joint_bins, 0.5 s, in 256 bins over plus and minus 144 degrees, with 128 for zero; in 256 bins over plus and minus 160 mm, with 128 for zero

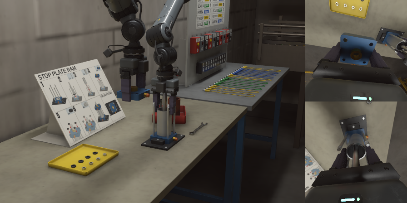R joints 65 2 -124 86 -54 -23 84, 303 -1 130, 0 0 -100, -100 0 0, 56. L joints 81 48 -125 121 -56 -25 -23, 303 238 244, 0 0 -100, -1 -100 0, 82. Torso joints 712. Base. Camera -311 1336 564, 43 -86 -26, -89 -45 1

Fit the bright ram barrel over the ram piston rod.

129 128 128 128 128 128 128 121 128 128 128 128 128 128 128 190 129 128 128 128
